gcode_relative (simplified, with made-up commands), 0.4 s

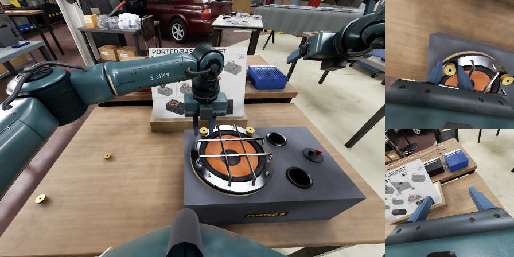R 555 -347 377, 82 -12 -56, -16 -99 -2, 90. L 464 -49 199, -2 -1 -100, 0 -100 1, 34. Base. Head -2 43. Camera 112 -3 534, 74 -3 -68, -4 -100 0

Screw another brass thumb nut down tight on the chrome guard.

T2 G91 G1 X-0.1 Y-0.3 Z0.0 A0.8 B0.0 C46.8 S34.5
